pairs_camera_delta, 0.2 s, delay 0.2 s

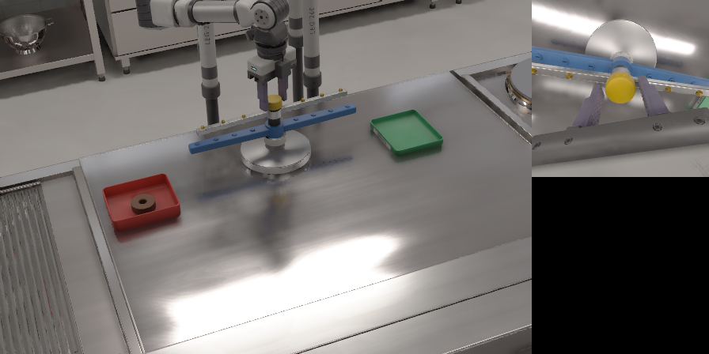R 17 -177 1905, 4 80 60, 71 -44 55, 50. Camera 1152, -4 -80 -60

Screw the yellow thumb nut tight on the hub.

position x=+0 y=+0 z=+0 rotation rx=+0.0 ry=+0.0 rz=+0.1 grip=-25
